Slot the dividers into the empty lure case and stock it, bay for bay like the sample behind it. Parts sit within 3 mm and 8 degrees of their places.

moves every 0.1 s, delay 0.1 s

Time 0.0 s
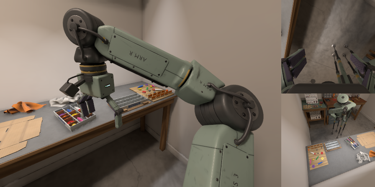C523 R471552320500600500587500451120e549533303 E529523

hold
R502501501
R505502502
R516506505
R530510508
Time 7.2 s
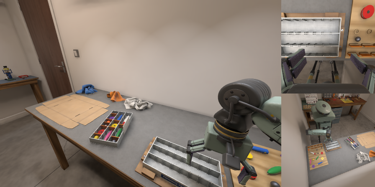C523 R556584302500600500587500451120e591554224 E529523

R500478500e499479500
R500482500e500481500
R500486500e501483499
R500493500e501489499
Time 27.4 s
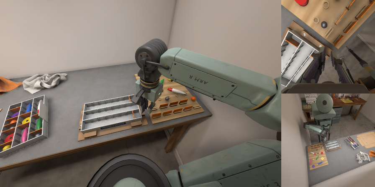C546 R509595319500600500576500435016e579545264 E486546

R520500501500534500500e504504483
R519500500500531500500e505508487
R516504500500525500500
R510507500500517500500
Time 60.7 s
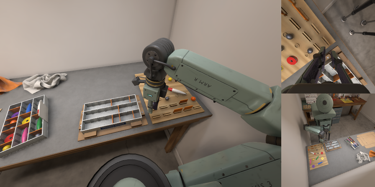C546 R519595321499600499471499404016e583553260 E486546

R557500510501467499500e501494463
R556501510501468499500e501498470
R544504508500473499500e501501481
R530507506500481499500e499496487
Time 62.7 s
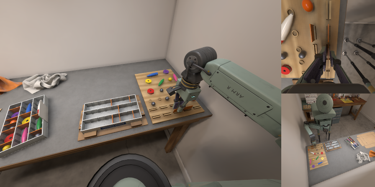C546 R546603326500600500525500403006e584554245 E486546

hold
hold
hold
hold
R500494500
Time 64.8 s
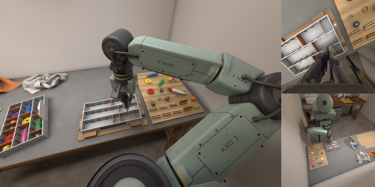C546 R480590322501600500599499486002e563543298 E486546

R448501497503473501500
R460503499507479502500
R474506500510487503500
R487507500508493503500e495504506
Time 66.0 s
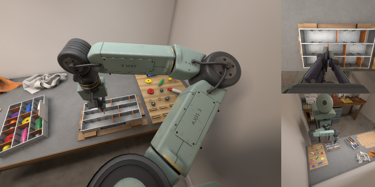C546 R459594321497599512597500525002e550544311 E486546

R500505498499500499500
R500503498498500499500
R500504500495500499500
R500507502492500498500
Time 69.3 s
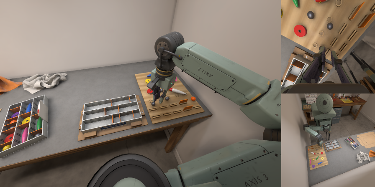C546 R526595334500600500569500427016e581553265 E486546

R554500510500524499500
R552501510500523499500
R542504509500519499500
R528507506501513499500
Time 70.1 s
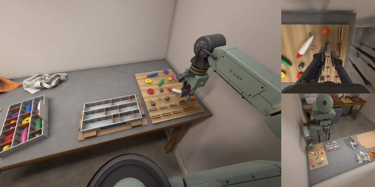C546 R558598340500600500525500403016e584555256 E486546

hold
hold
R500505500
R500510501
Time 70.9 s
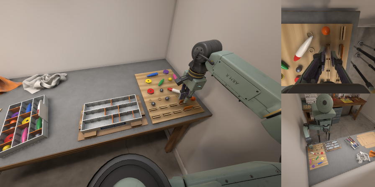C546 R557602340500600500525500403016e584557256 E486546

hold
R500500500500500500484
hold
hold
hold
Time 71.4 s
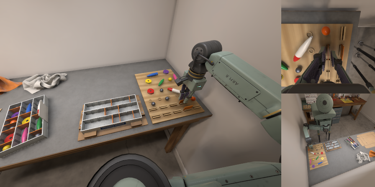C546 R557603340500600500525500403012e584557255 E486546

hold
hold
hold
hold
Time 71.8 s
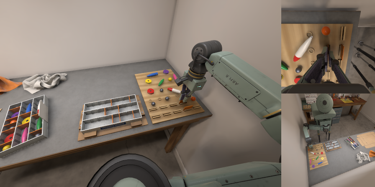C546 R557603340500600500525500403002e584557255 E486546

R499492500
R499483500
R497474499500501500500e495482501
R492471498500503500500e494480500
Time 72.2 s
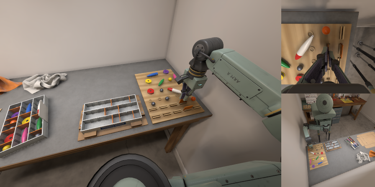C546 R557599340500600500525500403002e584555256 E486546

R478479493500510500500
R462490488500518500500
R450498485500524500500
R443500483500527501500
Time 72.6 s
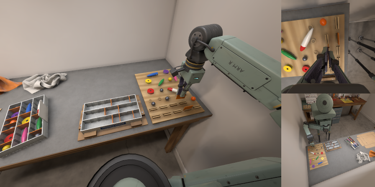C546 R548590337501600500510500400002e581547255 E486546

R439501482499529501500e495489512
R439500481499529501500e496497521
R440500482500528501500e496501527
R438500482500529501500e493500533
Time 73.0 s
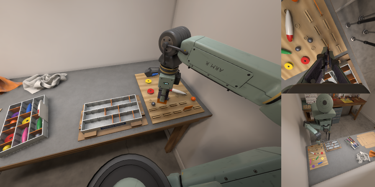C546 R523590330501600500468500405002e578542260 E486546

R438500482500529501500e490499539
R438501481500529501500e485501547
R439500481500529501500e480500551
R438500481499529501500e473500555
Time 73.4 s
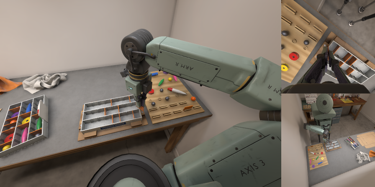C546 R496590322501600500432501427002e573541277 E486546

R439500482499528501500e465503560
R441501483498527500500e459502558
R454503486494522499500e461505548
R467505489490515498500e467505535
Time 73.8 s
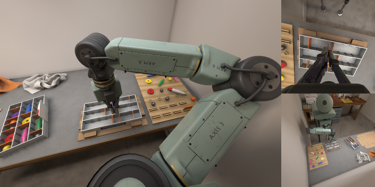C546 R470591314501600499408501461002e558540301 E486546

R483507495492508499500e482504518
R494507498e494504507
R499504500499501500500e499502502
hold
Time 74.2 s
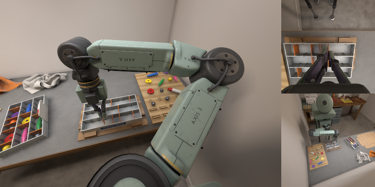C546 R461593311503599488403500475002e549542311 E486546

hold
R500500500
R500501500
R500503501
R499505501
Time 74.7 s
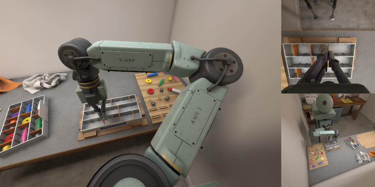C546 R461594311503599488403500476002e549542311 E486546

R499505502501500500500
R499504502503500501500
R500504499506500502500
R501506497508500502500e506507499
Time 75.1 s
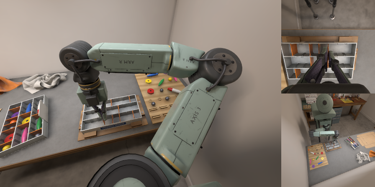C546 R461596311503599490403500476002e549542311 E486546

R501509497507500502500e504515504
R500510498505500501500e503515506
R500509498
R500507499
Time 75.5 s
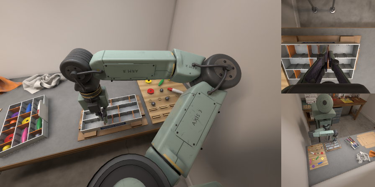C546 R461599310500600500403500476002e551546312 E486546

R500504500
hold
hold
R500500500500500500510
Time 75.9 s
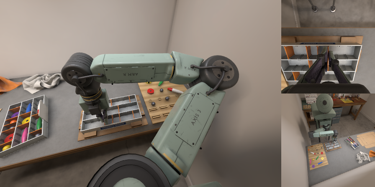C546 R461601310500600500403500476002e551547312 E486546

hold
hold
hold
hold
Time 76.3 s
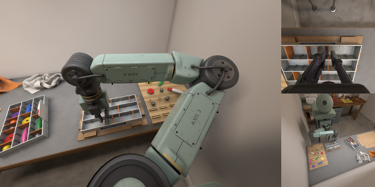C546 R461601310500600500403500476016e551547312 E486546

hold
hold
R502492500500499500500
R506486501500497500500
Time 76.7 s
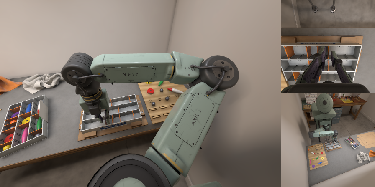C546 R461601310500600500403500476016e551547312 E486546

R520485504500491500500
R536489507500484500500
R550495510500478500500e541519464
R558499511500473500500e546509446
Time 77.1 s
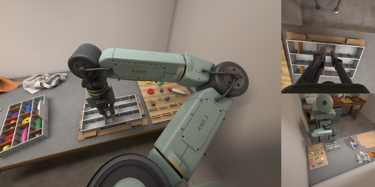C546 R470595312500600500407500463016e559551307 E486546

R562500511500471500500e542500434
R563500512500471499500e534493430
R562500513500471499500e525496436
R562500512500471499500e517495440
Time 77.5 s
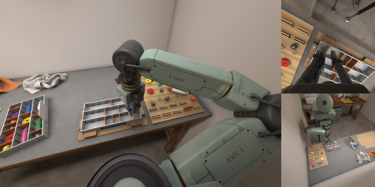C546 R496595317499600500430499429016e577553280 E486546

R563500512500471499500e512497446
R563500512500471499500e507498454
R563500513501471499500e504499461
R562500513501471499500e501497468
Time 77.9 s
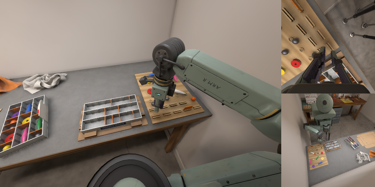C546 R523595322499600500467499406016e583553257 E486546

R562500513500471499500e500498477
R560501512500473499500e499496482
R551503511501477499500e500500487
R537506508501483499500e501505495
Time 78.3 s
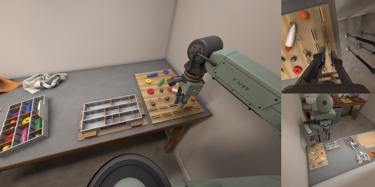C546 R550595327499600499508499400016e583552245 E486546

R521508505500490499500e502507500
R508508503500496499500
R501505501
hold
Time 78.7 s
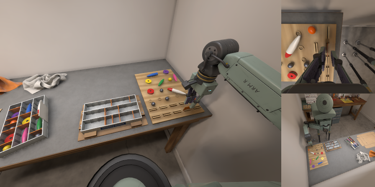C546 R560598329499600500525500403016e584555244 E486546

hold
hold
R499506501
R499511501
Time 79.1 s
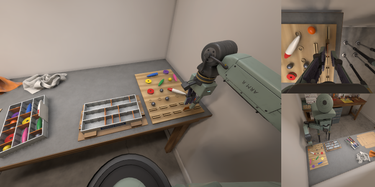C546 R560599329500600500525500403016e584555244 E486546

R500511501
R500507501
hold
hold
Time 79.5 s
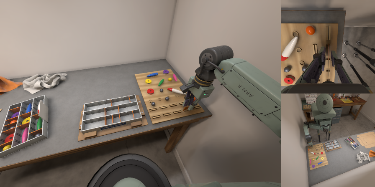C546 R560603330500600500525500403016e585557244 E486546

R500500500500500500484
hold
hold
hold
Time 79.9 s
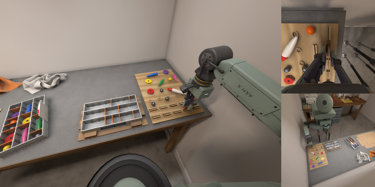C546 R560603330500600500525500403009e585557244 E486546

hold
hold
hold
hold
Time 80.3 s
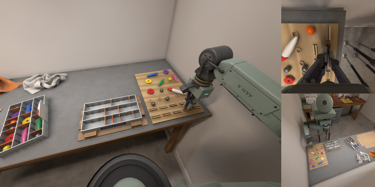C546 R560603330500600500525500403002e585557244 E486546

R500493499
R500485499
R498476500500499500500
R494471500500497500500
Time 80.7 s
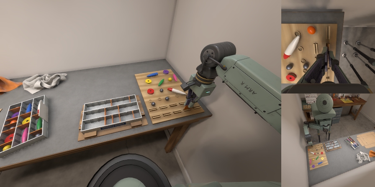C546 R560599329500600500525500403002e584556244 E486546

R482478496500493500500
R469490493500488500500
R455497491500482500500
R447499489499479500500
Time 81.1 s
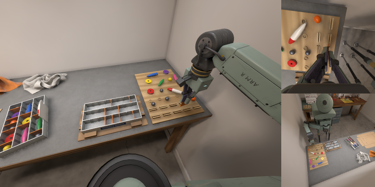C546 R550591328500600500538500407002e583552246 E486546

R442500487499477500500e498495518
R443500488500478501500e497495522
R442500488500477501500e496495528
R442501488499477501500e494494534
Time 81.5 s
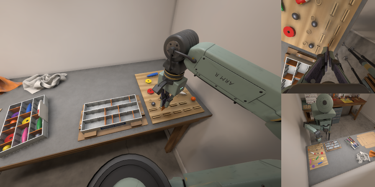C546 R525590322501600500567500425002e582550254 E486546

R441501488499477501500e490491539
R442500488500477501500e487490541
R442500488500477501500e482489545
R442500488500477501500e477488548
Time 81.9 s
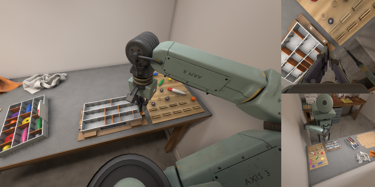C546 R500590317501600500588499453002e578545270 E486546

R440500488499477501500
R441500488499477501500e465500562
R442500489500477501500e459503561
R441500489500478502500e453497553
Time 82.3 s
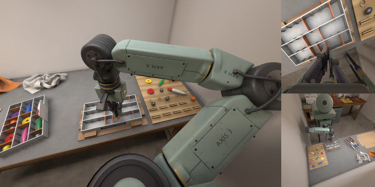C546 R475590311501600500599499486002e565541294 E486546

R442500488501478501500e446502553
R447501489503479501500e449503544
R459503492507484502500e459499527
R471505494510489503500e472501517
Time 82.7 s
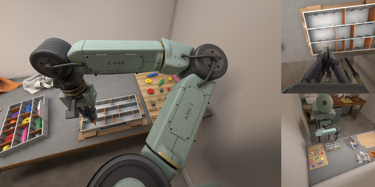C546 R451591306500600503598499518002e543541315 E486546

R486506498507494503500e486509512
R495507500e494513510
R500505500
hold
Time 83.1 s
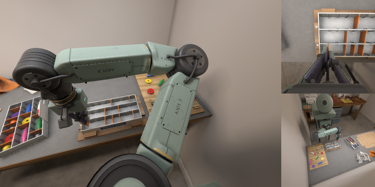C546 R446593305497599511597500525002e534543322 E486546

hold
hold
R500503499
R501506497
R501505497
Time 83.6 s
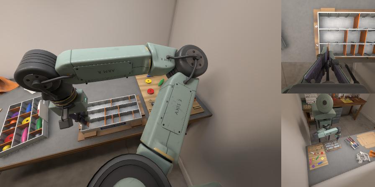C546 R446594305497599511597500525002e534544322 E486546

R501503498498501499500
R500504501495500498500
R499506502492500498500
R499509502492500498500
